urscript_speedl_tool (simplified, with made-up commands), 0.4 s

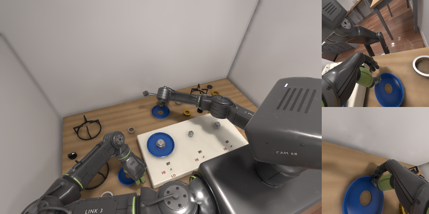R 36 782 720, 0 100 0, 15 0 99, 0, tips 14 44 122, 24 55 125, 7 56 125, -10 40 59, -21 40 53. L -89 747 240, 0 100 0, -78 0 63, 21, tips 15 -29 124, 24 -65 125, 6 -65 125, -10 -41 66, -22 -39 60. Base. Camera 799, 3 74 67, 100 -3 0

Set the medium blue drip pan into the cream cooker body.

right: speedl(in_tool([0.000, 0.000, -0.039, 0.00, 0.00, 0.00]), a=5)
right: rq_move(255)
right: set_thumb([0.000, 0.000, 0.000])
right: set_index([0.000, 0.000, 0.000])
right: set_middle([0.000, 0.000, 0.000])
right: set_ring([0.000, 0.002, -0.002])
right: set_little([-0.001, 0.002, -0.002])
left: speedl(in_tool([0.000, 0.000, 0.000, 0.00, 0.00, 0.00]), a=5)
left: rq_move(199)
left: set_thumb([0.000, 0.000, 0.000])
left: set_index([0.000, 0.000, 0.000])
left: set_middle([0.000, 0.000, 0.000])
left: set_ring([0.000, 0.000, 0.000])
left: set_little([0.000, 0.000, 0.000])
set_base([0.000, 0.000, 0.000])
